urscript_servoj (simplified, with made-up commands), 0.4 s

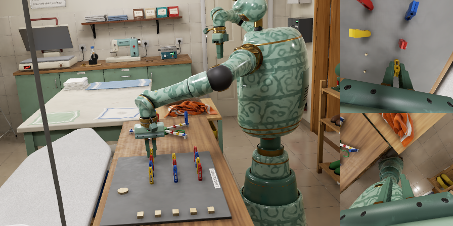R joints 132 45 -91 130 -92 113 -132, 299 -159 328, 0 0 -100, 0 -100 0, 21. L joints 109 94 -121 92 113 -86 -39, 332 591 53, -1 0 -100, 89 46 -1, 12. Torso joints 366. Base. Camera -371 1798 598, 44 -86 -27, -90 -44 -7
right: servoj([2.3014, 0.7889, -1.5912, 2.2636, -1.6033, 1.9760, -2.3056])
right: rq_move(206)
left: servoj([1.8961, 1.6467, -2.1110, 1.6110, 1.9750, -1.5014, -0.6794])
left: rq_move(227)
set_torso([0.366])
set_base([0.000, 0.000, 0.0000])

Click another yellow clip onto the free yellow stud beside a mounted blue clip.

right: servoj([2.3010, 0.7896, -1.5922, 2.2628, -1.6041, 1.9760, -2.3073])
left: servoj([1.8979, 1.6457, -2.0267, 1.7786, 1.9879, -1.6303, -0.5299])
left: rq_move(255)
